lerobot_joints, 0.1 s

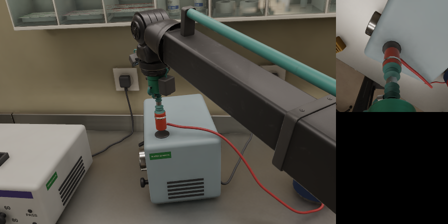R joints -93 100 264 258 0 -100 162, -4 986 252, 0 0 -100, 93 36 0, 0. Torso joints 676. Camera -257 393 581, 37 81 -46, 89 -45 -7
{"j1.pos": -93.1, "j2.pos": 99.7, "j3.pos": 263.6, "j4.pos": 258.3, "j5.pos": 0.1, "j6.pos": -99.8, "j7.pos": 161.9, "grip.pos": 0, "t1.pos": 676.3}

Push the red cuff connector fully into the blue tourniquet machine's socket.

{"j1.pos": -93.2, "j2.pos": 99.2, "j3.pos": 262.4, "j4.pos": 257.1, "j5.pos": 0.1, "j6.pos": -99.3, "j7.pos": 162.0, "grip.pos": 0, "t1.pos": 676.3}
